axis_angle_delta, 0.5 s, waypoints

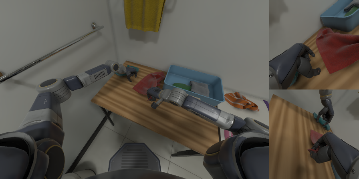R 447 -108 77, 11 8 -99, 84 53 14, 0, tips 16 39 123, 17 56 124, 7 45 63, -10 43 56, -22 42 51. L 635 11 87, 1 -20 -98, -75 65 -14, 28, tips 15 -17 124, 15 -77 125, 6 -43 74, -10 -40 66, -22 -39 60. Base. Head 0 52. Camera 109 -1 618, 61 0 -79, 0 -100 0

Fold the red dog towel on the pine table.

right position: 0.1 0.0 -0.1; rotation: -0.28 0.87 0.40 0.1; gripper: 0.1; thumb: 0.0 0.6 -0.2; index: 0.1 -0.5 -0.2; middle: 0.0 0.0 0.0; ring: 0.0 0.0 0.0; little: 0.0 0.0 0.0
left position: 0.0 0.0 0.0; rotation: -0.10 -0.16 0.98 0.1; gripper: 2.8; thumb: 0.0 -0.1 0.0; index: -0.1 0.0 0.0; middle: 0.0 0.0 0.0; ring: 0.0 0.0 0.0; little: 0.0 0.0 0.0
base: 0.0 0.1 0.1
